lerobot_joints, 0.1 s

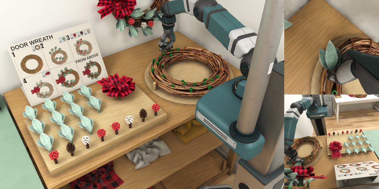R joints 12 75 43 63 88, 737 -104 52, 10 59 -80, -14 -79 -60, 0, tips 18 49 120, 17 70 108, 6 43 74. Torso joints 717. Base. Camera -434 761 940, 65 -41 -64, -55 -83 -3
{"j1.pos": 11.6, "j2.pos": 74.6, "j3.pos": 42.7, "j4.pos": 62.6, "j5.pos": 88.3, "grip.pos": 0, "thumb_x.pos": 17.7, "thumb_y.pos": 48.6, "thumb_z.pos": 120.3, "index_x.pos": 17.1, "index_y.pos": 70.0, "index_z.pos": 107.7, "middle_x.pos": 6.0, "middle_y.pos": 43.5, "middle_z.pos": 74.2, "t1.pos": 716.6, "forward.pos": 0.0, "left.pos": 0.0, "turn_left.pos": 0.0}

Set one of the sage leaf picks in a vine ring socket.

{"j1.pos": 11.5, "j2.pos": 74.6, "j3.pos": 42.7, "j4.pos": 62.6, "j5.pos": 88.3, "grip.pos": 25, "thumb_x.pos": 28.3, "thumb_y.pos": 13.3, "thumb_z.pos": 127.2, "index_x.pos": 17.1, "index_y.pos": 69.0, "index_z.pos": 107.7, "middle_x.pos": 6.0, "middle_y.pos": 43.5, "middle_z.pos": 74.8, "t1.pos": 716.5, "forward.pos": 0.0, "left.pos": 0.0, "turn_left.pos": 0.0}
